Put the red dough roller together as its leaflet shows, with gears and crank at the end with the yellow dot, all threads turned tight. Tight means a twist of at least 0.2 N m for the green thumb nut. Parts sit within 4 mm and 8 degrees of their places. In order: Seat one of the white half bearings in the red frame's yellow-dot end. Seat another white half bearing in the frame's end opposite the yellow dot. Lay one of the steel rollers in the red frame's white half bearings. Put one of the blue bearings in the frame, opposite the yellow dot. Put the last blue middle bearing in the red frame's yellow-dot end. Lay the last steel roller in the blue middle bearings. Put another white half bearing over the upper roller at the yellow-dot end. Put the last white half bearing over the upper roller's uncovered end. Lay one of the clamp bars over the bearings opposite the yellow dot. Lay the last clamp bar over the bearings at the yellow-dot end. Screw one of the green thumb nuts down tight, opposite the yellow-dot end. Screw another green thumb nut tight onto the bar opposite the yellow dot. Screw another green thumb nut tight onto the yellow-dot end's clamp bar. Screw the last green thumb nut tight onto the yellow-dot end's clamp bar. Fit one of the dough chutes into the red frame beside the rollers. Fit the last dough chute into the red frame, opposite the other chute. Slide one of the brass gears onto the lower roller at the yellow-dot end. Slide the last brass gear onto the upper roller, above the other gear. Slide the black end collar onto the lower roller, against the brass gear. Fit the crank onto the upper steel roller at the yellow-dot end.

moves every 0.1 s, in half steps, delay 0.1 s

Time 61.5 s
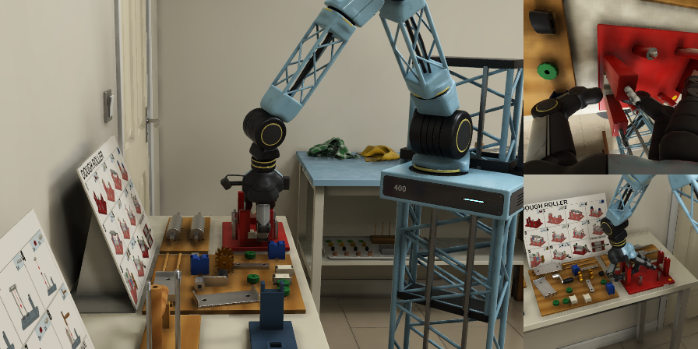C513 R500628651499598521495479598025t500475658i530622659m500523660r470624658e571470650

R500458500
R500438500i500501499
R501428498
R500426500r500502498
R499438502
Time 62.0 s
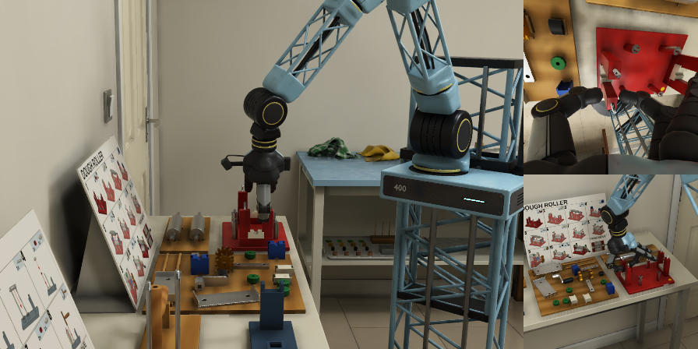C513 R500616650499598521495479598025t500475658i530624657m500523660r470623659e578464656

R500454500
R500474500r500503497
R500490500
R500498500
hold
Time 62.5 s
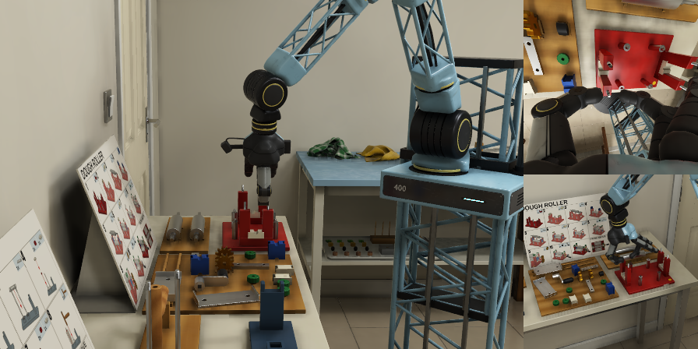C513 R500605651499598521495479598025t500475658i530625657m500523660r470623659e583460661

hold
Rt500497503m500502503
Rt500487512m500516513
Rt500459521m500541520
Rt500443516m500552515
Rt500449506m500544505
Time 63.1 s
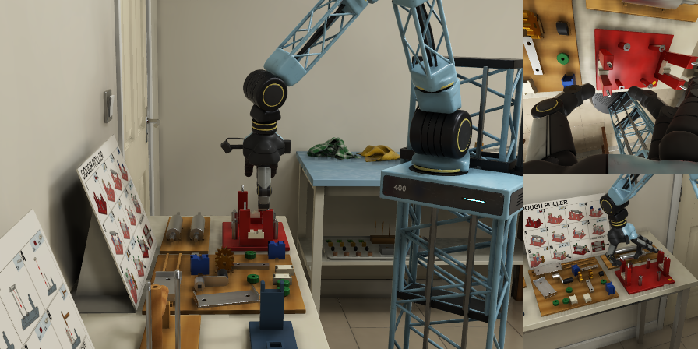C513 R500605651499598521495479598077t500451676i530625657m500551678r470623659e583460660

Rt500468498m500525499
Rt500484496m500515497
hold
Rm500504499
R500494500t500502500m500497500r500502498
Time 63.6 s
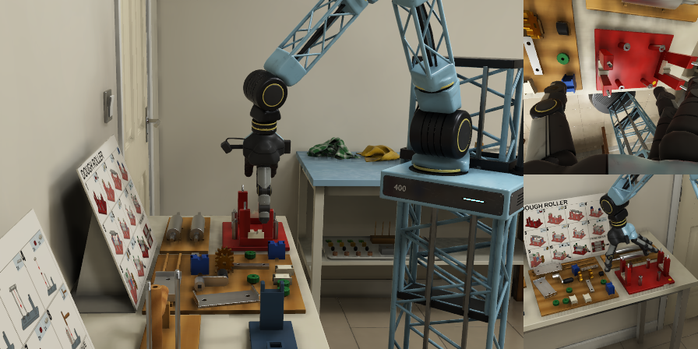C513 R500605651499598521495479598152t500408676i530625657m500590678r470623659e583460660

R500484500t500506500m500492500
R499476502500498500500t500509500m500490500
R496470502500496500500t500510499m500490499
R492466504500490500500t500509499m500490499
R489460505500486500500t500508499m500490499
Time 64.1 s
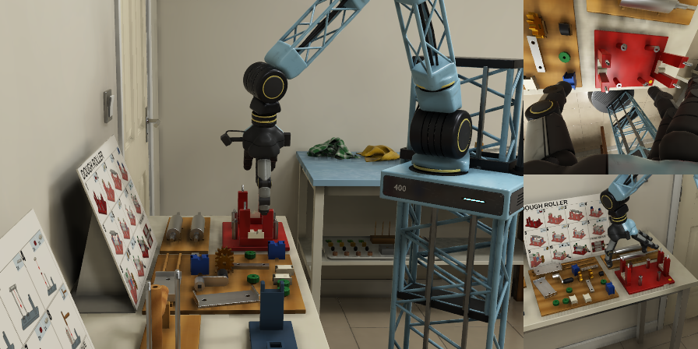C513 R499600651499598521492479597134t500419676i530625657m500577678r470622660e585458663

R484460509502478501500t500507500m500490500
R475468514502470501500t500507500m500489500
R469478517503464500500t500507500m500489501
R466484520503462500500t500508499m500489500
R465492519502460501500t500508499m500489500
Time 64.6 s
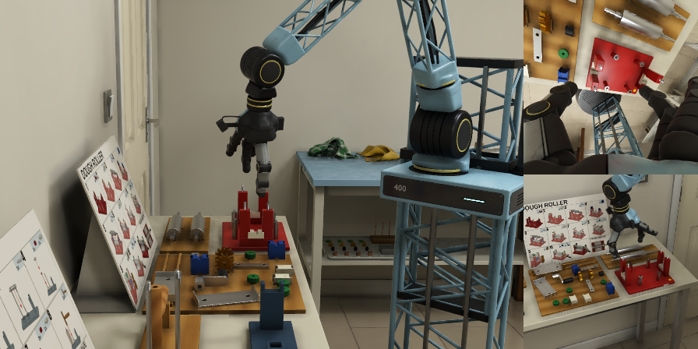C513 R493592654493597521468478592107t500430676i530625657m500561678r470622660e587456668

R464498521500458503500t500508500m500488500
R462502523502458501500t500508500m500488500
R461506521502458501500t500509500m500488500
R461508521500460503500t500510500m500489500
R462508523500460503500t500510500m500489500
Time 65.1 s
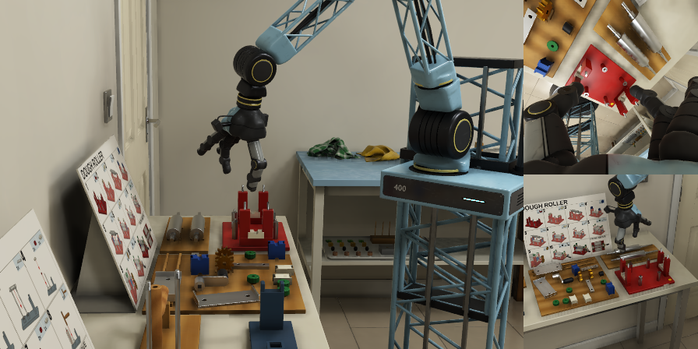C513 R483592660485597518436476573078t500441676i530625657m500543678r470622660e584456672

R464508524500458503500t500509500m500495500
R462508523500458503500t500510500m500495500
R462508523500458503500t500511500m500496500
R462508523500458503500t500512500
R462510523500458503500t500512500
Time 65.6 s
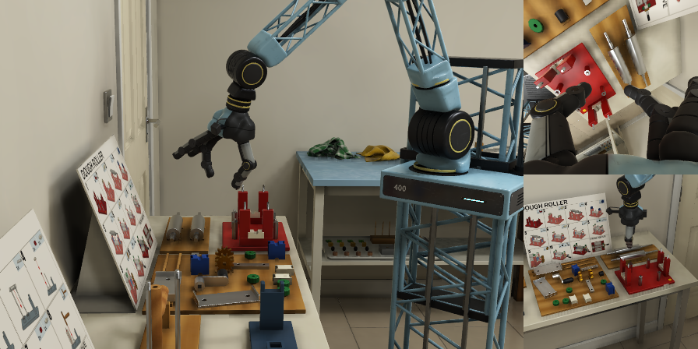C513 R473594665478597512413475543054t500456676i530625657m500533678r470622660e579457676

R462510523500460503500t500502500i500499501m500495499
R462510523499462502500t500501500i500501500m500499500
R464512524499462502500t500502500m500501500
R465518522498466503500i500499501m500498500
R469522520498472503500t500507499i500496503m500492498r500500499
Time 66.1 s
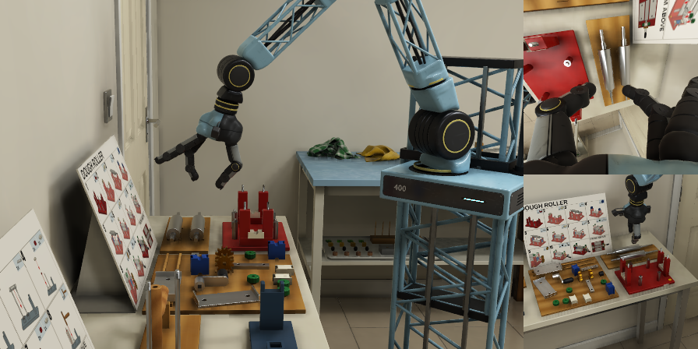C513 R463597671474596503404474509045t500462676i530625657m500531678r470622660e571458683

R475528514499478502500t500502500i500500499m500501500r500503497
R483536510499484502500t500501500i500503497r500505496
R489544505499492502500i500503497r500503497
R495548504500496500500r500505496
R496550502i500503497r500502498
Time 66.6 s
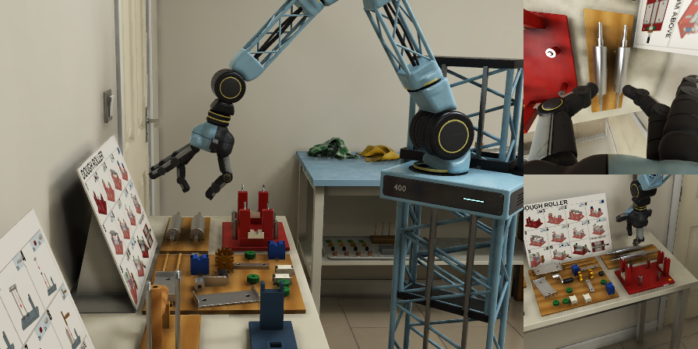C513 R458607674473596499404473495042t500466676i530619662m500531678r470622659e563462688

R499550502i500506495
R500544500
R501534498i500505496
R501524498i500503497
R500516500
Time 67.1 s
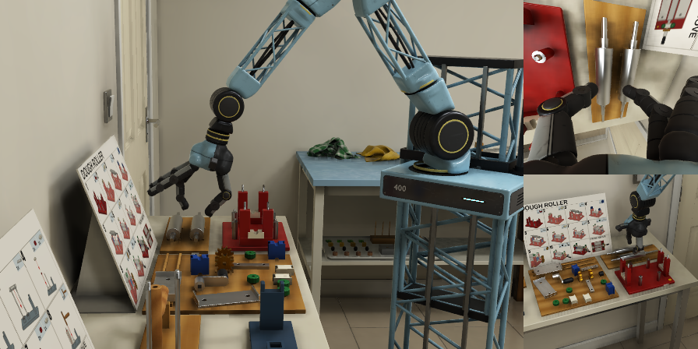C513 R458618674473596499404473494043t500466676i530623658m500532678r470624657e555467686

R502512501
R502510501
hold
R500502500
hold
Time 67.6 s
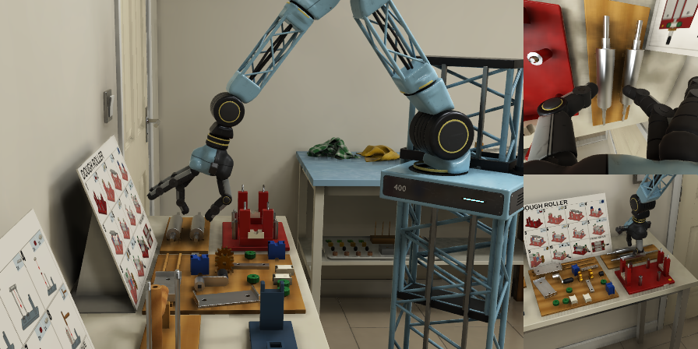C513 R458621674473596499404473494043t500466676i530625657m500532678r470624657e553468686

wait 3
R502512501
R502526501
R499538502
R500538500
R502532501
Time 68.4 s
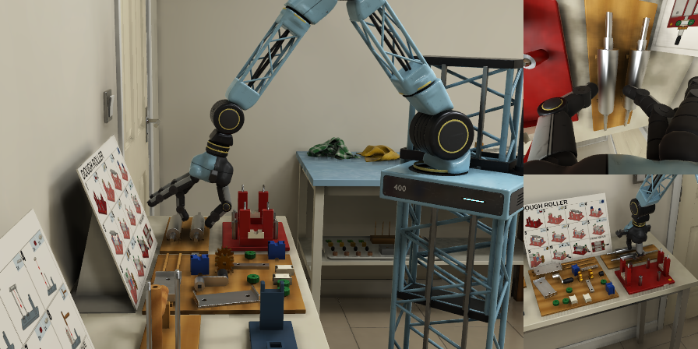C513 R458626674473596499404473494043t500466676i530625657m500532678r470625657e551470686

R500522500
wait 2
R500502500
Rt500503500m500497500
Rt500504500m500496500
R500502500t500504500m500496500
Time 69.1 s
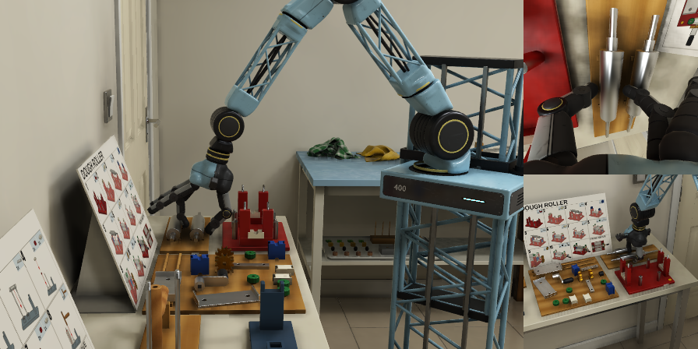C513 R458630674473596499404473494042t500466676i530625657m500531678r470625657e548472685

Rt500499500m500496500
Rm500496500
Rm500496500
Rm500496500
Rt500503500i500499501m500496499r500499501
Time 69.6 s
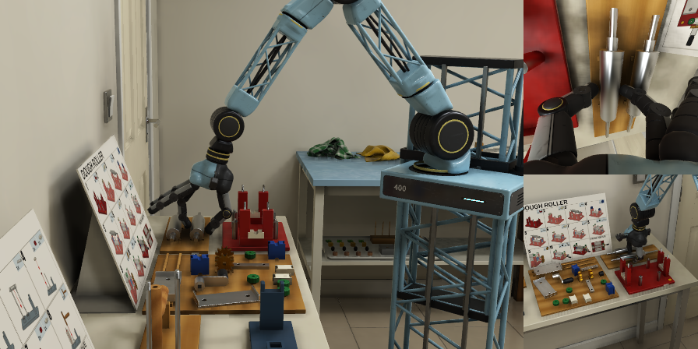C513 R458630674473596499404473494036t500466676i530625657m500525678r470625657e548472685

Rt500511497i500494505m500486495r500495505
Rt500519494i500493506m500475489r500493506
Rt500524491i500492506m500468485r500493506
Rt500524492i500492506r500492506
Rt500525492i500492506m500471488r500492506
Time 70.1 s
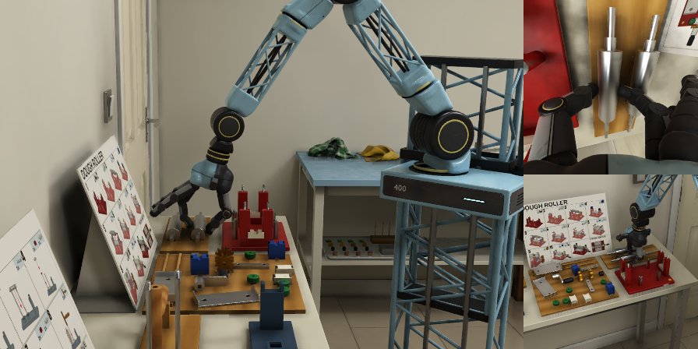C513 R458630674473596499404473494030t500467675i530617663m500521676r470618663e548472685

Rt500525491i500492505r500492506
Ri500492505r500492505
Ri500492505r500493504
Ri500492505
R500494500i500492505r500494503
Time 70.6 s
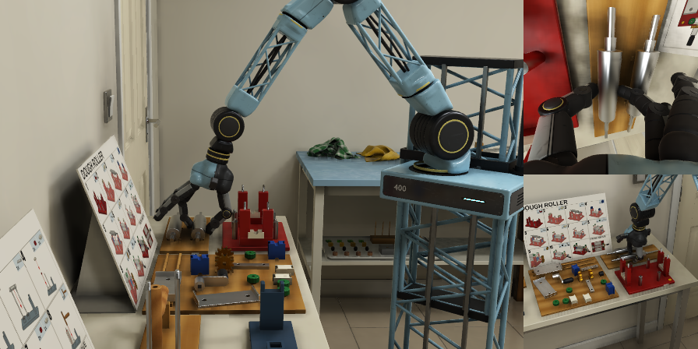C513 R458630674473596499404473495030t500467675i530605671m500521676r470605671e548472685

R500478500i500493504r500494503
R498454499e527478517
R500428500i500498501r500495502e542468520
R502406501e555460516
R503396500i500499500m500470486r500496502e564456513
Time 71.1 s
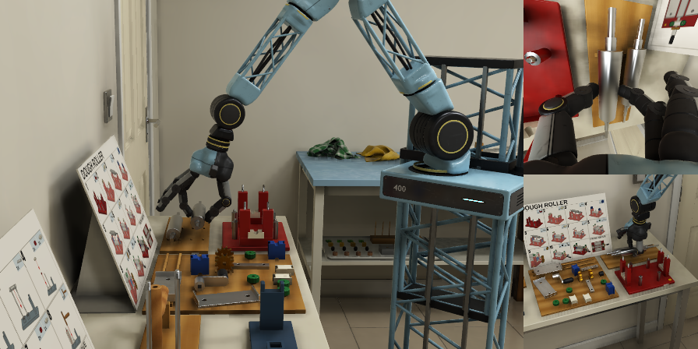C513 R458620674473596499404473495029t500469675i530597676m500521677r470597675e553468687

R513398499499500504500
R530414502499500509500
R556434500500500514500t500523492i500498500
R579458499499500516500
R586478499499500516500
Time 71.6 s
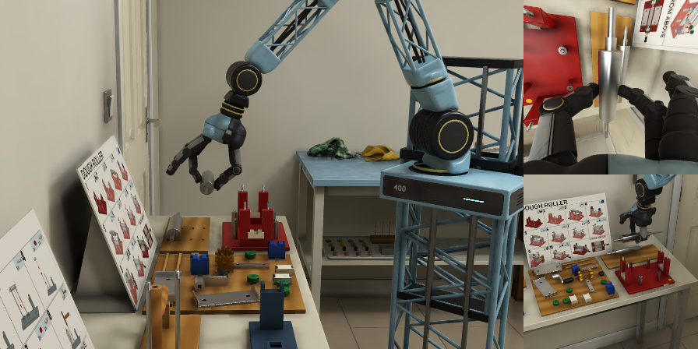C513 R466598674465594498407465495029t500469675i530595676m500521677r470595677e572457690

R580492500500500514500
R570500500501500513500
R563504500500500510500
R546504500500500507500
R530504499499500504500
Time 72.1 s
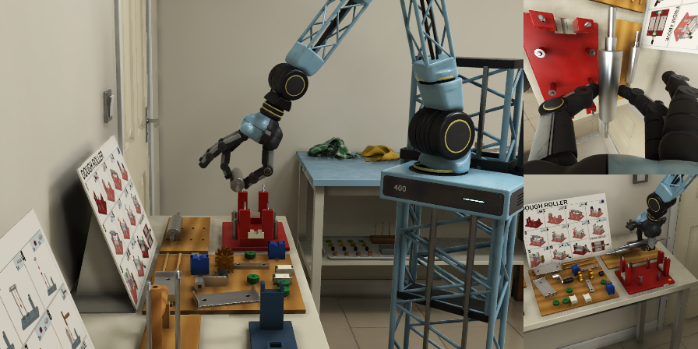C513 R485597674453588497412453495029t500469675i530594676m500521677r470595677e592450691

R522504500500500503500
R522504500500500503500
R523502502500500503500
R522502500500500503500
R522504500500500503500
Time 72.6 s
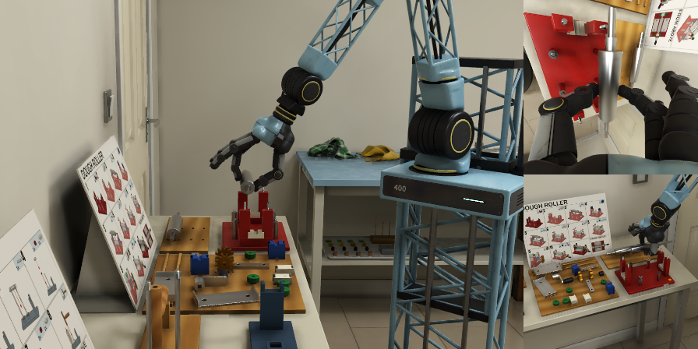C513 R491598674450587497413450495029t500469675i530594676m500521677r470595677e597449689

R522520500
R520540499499500502500
R514556500500500503500
R510570500
R503570500
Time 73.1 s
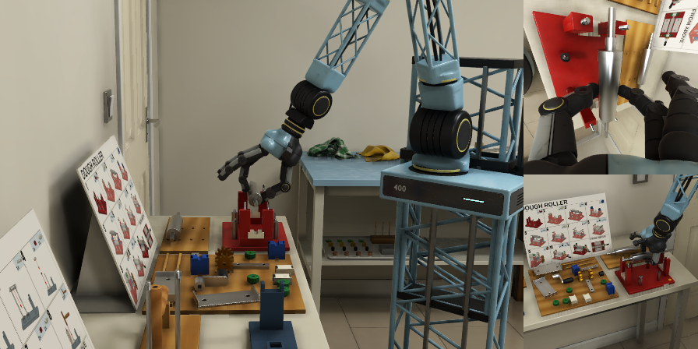C513 R495608674448586497415448495029t500469675i530594676m500521677r470595677e595451680

R500558503
R502538501
R503520500
R500508500
hold
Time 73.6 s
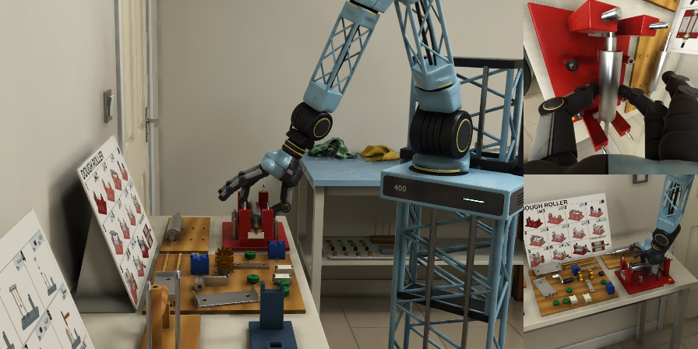C513 R495620674448586497415448494029t500469675i530594676m500521677r470595677e584457667

R502498501
hold
hold
hold
R502500501500502500500
R503504500500504500500
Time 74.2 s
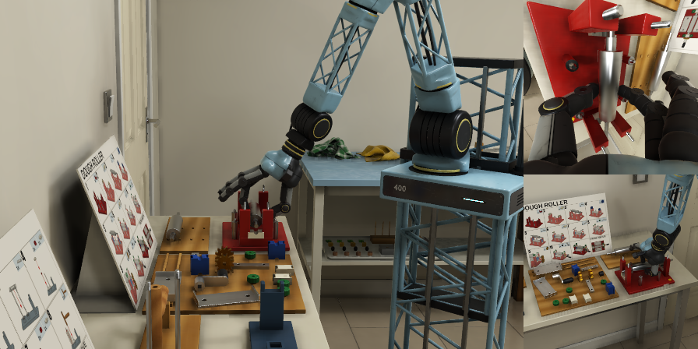C513 R495620674448586497415448494029t500469675i530594676m500521677r470595677e583458666

R503506500
R501506498e498510479
R502506501e495510479
R501508498e492508487
R500506500e492506494
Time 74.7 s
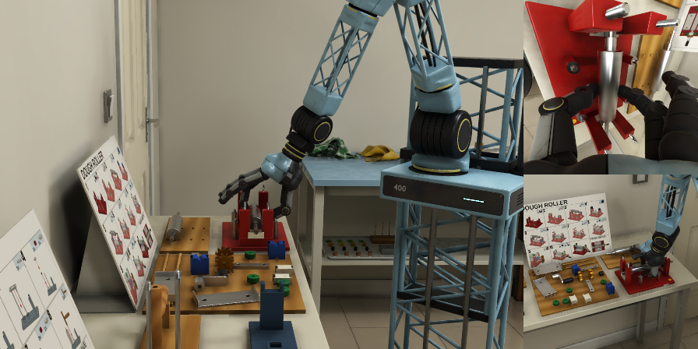C513 R496622674448586498414448496029t500469675i530594676m500521677r470595677e582460662

R502506501e495506494
R502506501e495506494
R502506501e493506495
R500502500e497504498
Re500502500
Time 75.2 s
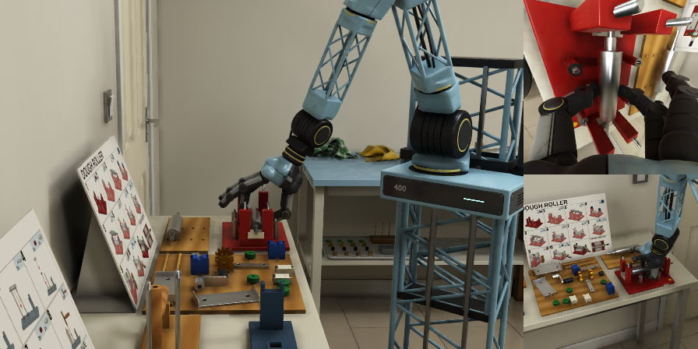C513 R496624674448586498414448496029t500469675i530594676m500521677r470595677e580461660

hold
hold
hold
R500500500t500512497m500484495
Rt500499500m500499500
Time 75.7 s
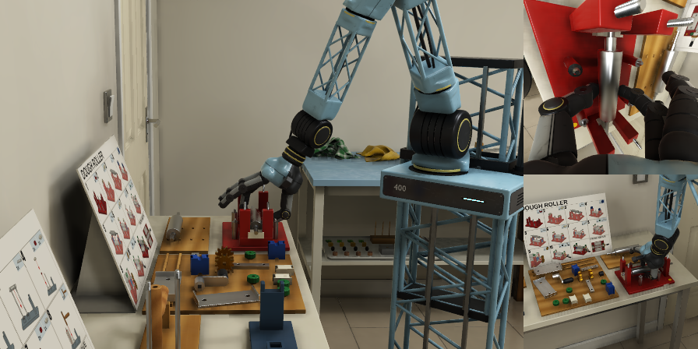C513 R496625674448586498414448496029t500469675i530594676m500521677r470595677e580461660

Rm500501500
hold
Rt500500499m500500499
Rt500499500i500502499m500501500r500502499
Rt500495500i500506498m500506500r500506497
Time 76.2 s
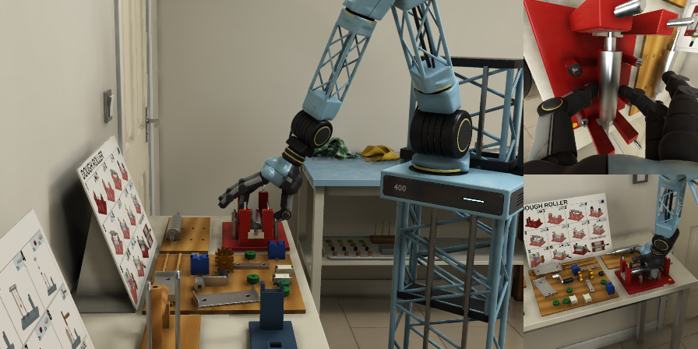C513 R496625674448586498414448496034t500466675i530594676m500524677r470595677e580461660

Rt500493500i500517491m500511500r500517491
Rt500493501i500520489m500509501r500519489
Rt500497501i500519488m500506501r500519487
R500492500t500500501i500514490r500512491
R500478500t500503500i500508493r500509492
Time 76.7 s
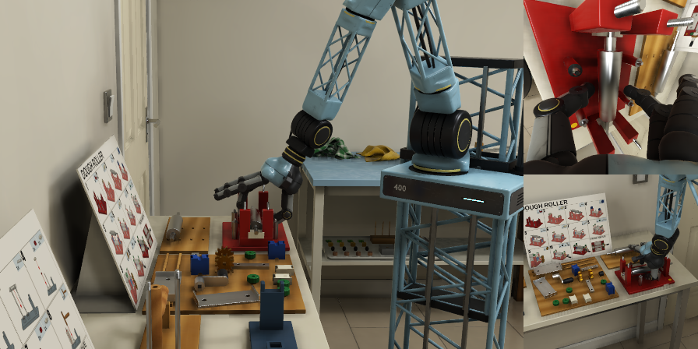C513 R496625674448586498414448496050t500460676i530616665m500534678r470614665e580461660

R502458501i500505495m500496500r500506495
R502438501t500505500m500495500
R500420500t500505500r500502498
R500406500t500505500
R498404499t500501500m500498500
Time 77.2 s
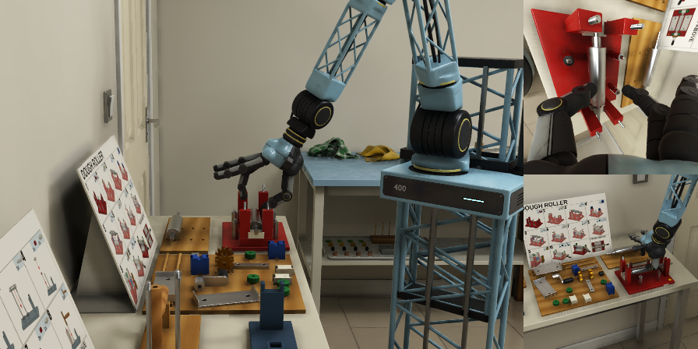C513 R496610675448586498415448496041t500465676i530620661m500530678r470624657e591453672

R498414496t500505499i500503497m500492498r500498502
R495432487501496498500t500503500i500505495m500499500r500501500
R488456472501492498500t500502500i500505496m500502500
R485478465501488496500
R485494463502484494500
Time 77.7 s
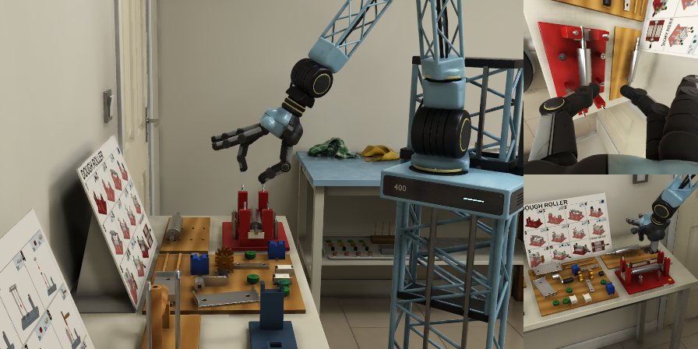C513 R494592671449586496414449493036t500469676i530620661m500528678r470624658e606447690

R487502466502482494500i500504496
R488504468501482496500e479506495
R487506469499482494500e479506492
R487506466500478493500i500504496e473506493
R485508463501472491500e467508494
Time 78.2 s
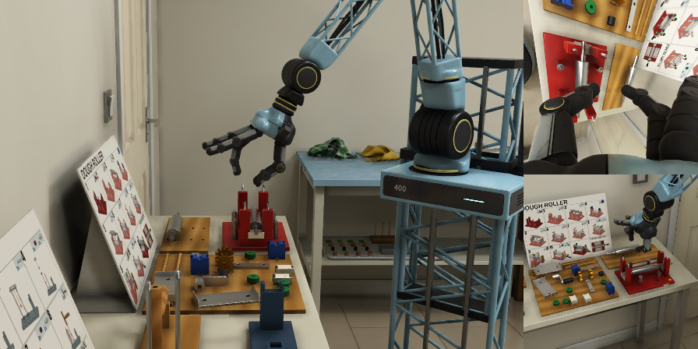C513 R491592663454588491414453480037t500469676i530621660m500529678r470623658e601448689

R483508459501470491500e463508494
R480508455502466490500
R477510445506458487500
R471514433508448486500r500502498
R468516427508444486500
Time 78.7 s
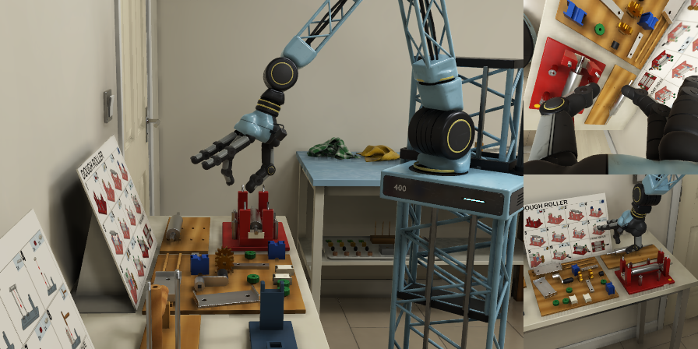C513 R486595649469593482422464449037t500469676i530622660m500529678r470623658e590451686

R468516427509444487500
R469516425514444488500
R471518423514444490500
R469518425514446490500
R469516425515446493500
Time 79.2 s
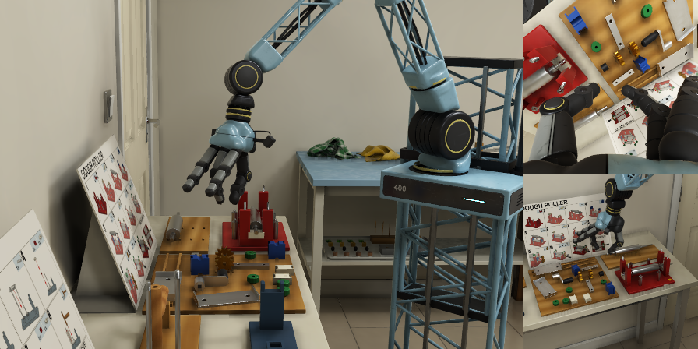C513 R479600630490598482455479413037t500469676i530622660m500529678r470623659e572459678

R471516423516446494500
R471520423517446497500
R471526423516448499500
R474534426514452500500
R477546438512464501500
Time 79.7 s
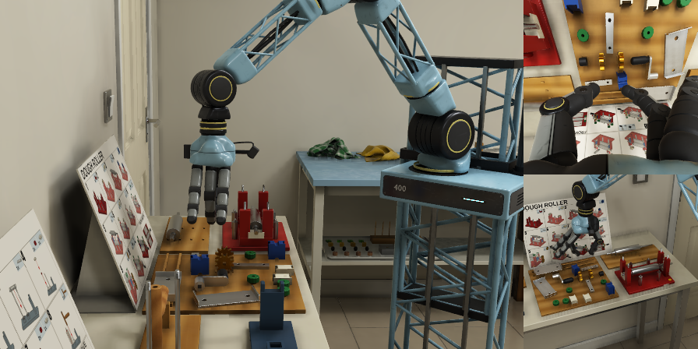C513 R471605610500600495501495400037t500469676i530622660m500529678r470623659e556472664

R483554454508476503500
R490552476503488502500
R497540491
R501524498
R500512500
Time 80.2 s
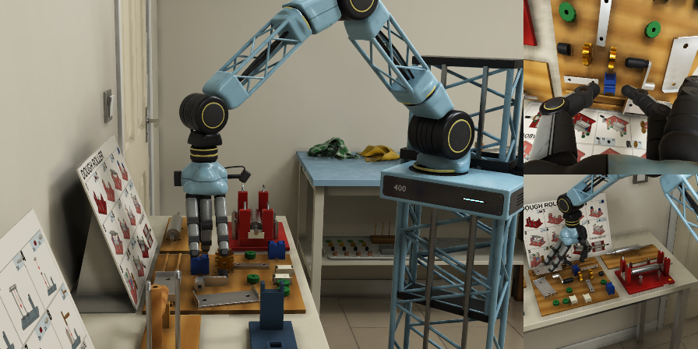C513 R468617602500600500516500401037t500469676i530622660m500529678r470623659e548483655

R500504500
hold
hold
R500500500
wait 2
R500502500
R500510500
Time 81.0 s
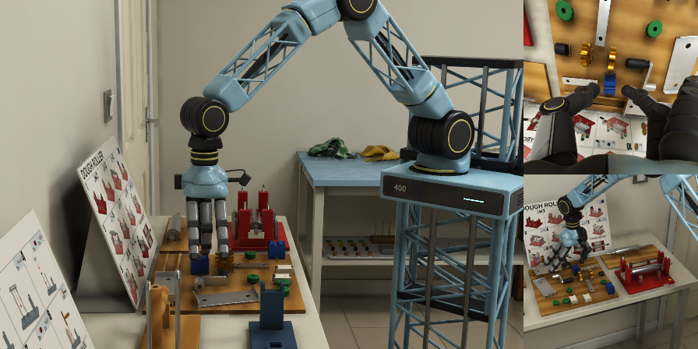C513 R468619602500600500516500401037t500469676i530622660m500529678r470623659e547483654

R500520500
R500530500
R500532500
R500528500
R500518500
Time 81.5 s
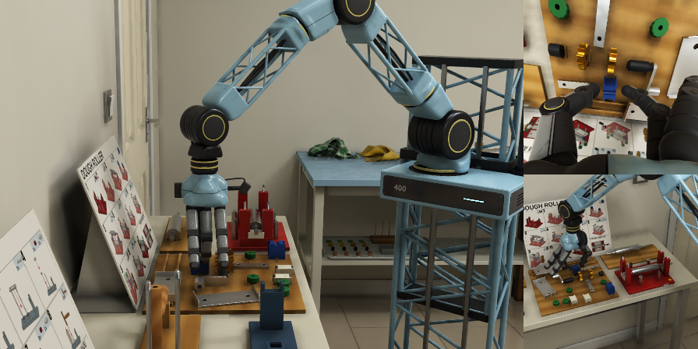C513 R468624602500600500516500401037t500469676i530622660m500529678r470623659e546486653

R500508500500500500500
hold
Rt500501500i500503497m500499500r500502498
Rt500505500m500496500
hold
Rt500505500m500496500
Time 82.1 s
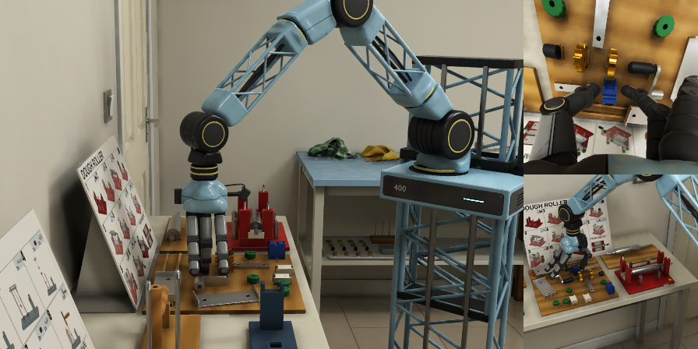C513 R468627602500600500516500401035t500470676i530621660m500528678r470622659e545487653

Rt500505500m500496500
Rt500505500m500496500
Rt500505500m500496500
Rt500505500m500496500
Rt500502499m500496499r500502498
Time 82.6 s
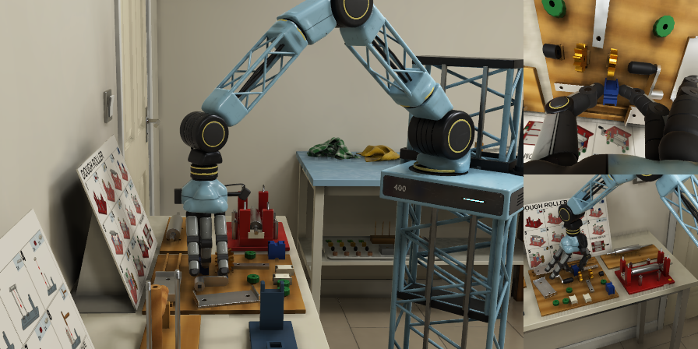C513 R468627602500600500516500401023t500477676i530621661m500523678r470622660e545487653

Rt500506497i500501499m500489496r500499500
Rt500510496i500496503m500483493r500495504
Ri500493505r500493505
Rt500511496i500493505m500483494r500494504
Ri500496503r500496503
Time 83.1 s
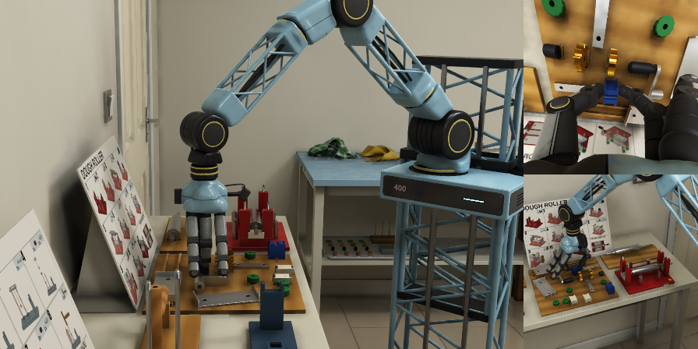C513 R468627602500600500516500401020t500478675i530614666m500521677r470614666e545487653

hold
Ri500501499r500501499
hold
R500496500
R502484501
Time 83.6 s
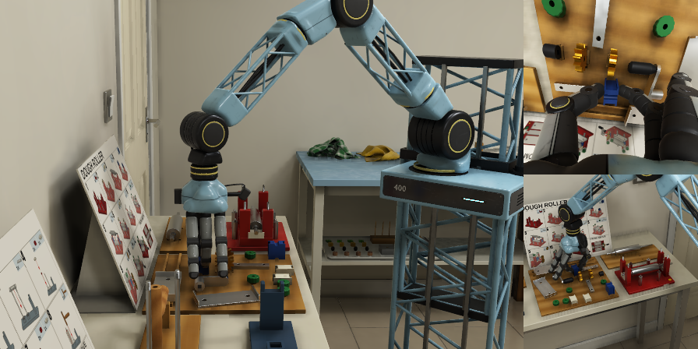C513 R468627602500600500516500401020t500478675i530606672m500521677r470605672e545487653

R502468504
R508448513
R516436526
R530432545500502500500
R542436566500504500500
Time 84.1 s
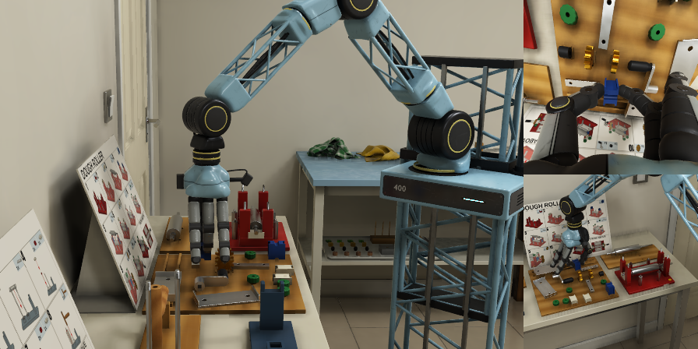C513 R469617604500600500516500401020t500478675i530603673m500521677r470603673e549481656

R550444579500506500500
R553450585
R556454588501504498500
R556456588501504498500
R555456585501504498500
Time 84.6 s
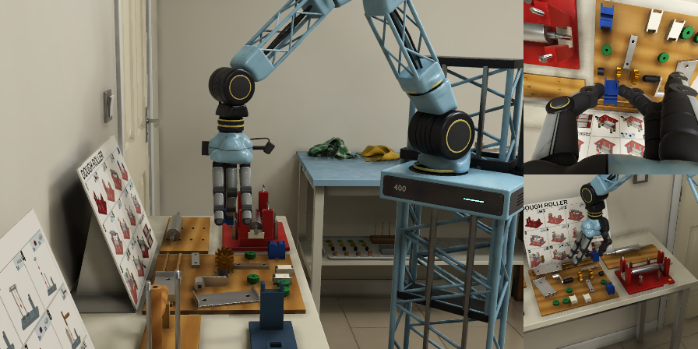C513 R482602624499600499512499401020t500478675i530603673m500521677r470603673e564465671

R554458584501504498500
R552466580501504498500
R546480574501504498500
R536504557
R526524540501502498500
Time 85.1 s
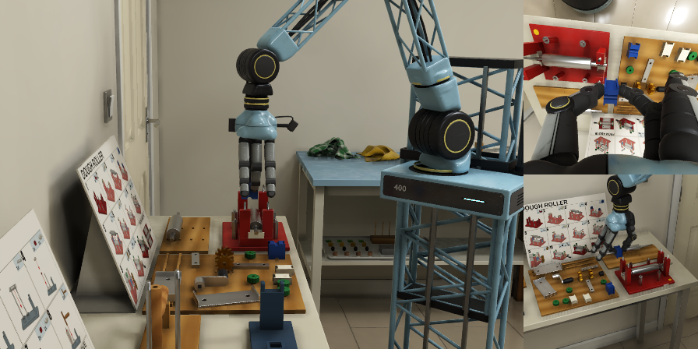C513 R496593645498600499509499400020t500478675i530603673m500521677r470603673e581454684

R512534521
R504534508
R502526501
R500514500
hold
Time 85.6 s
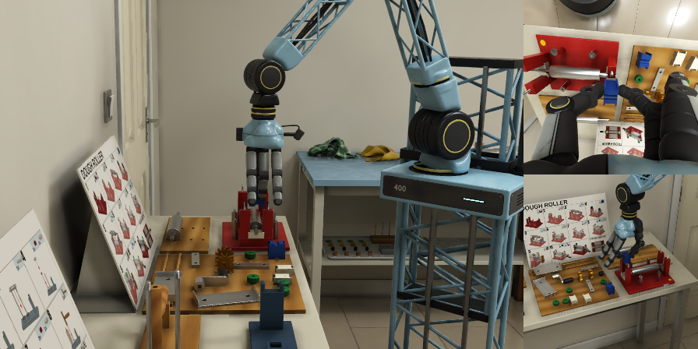C513 R499600651499600499508499400020t500478675i530603673m500521677r470603673e580454685

hold
R500500500
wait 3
R500502500499500502500
R500504500
R500506500497500500500
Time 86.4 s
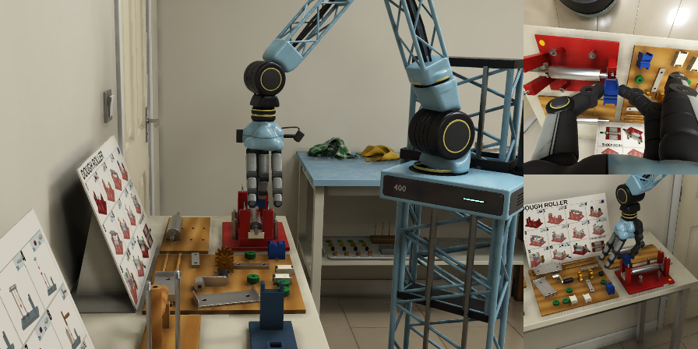C513 R499601651499600499508499400020t500478675i530603673m500521677r470603673e580454685

R500508500
R500510500
R500512500
R500512500
R502510501
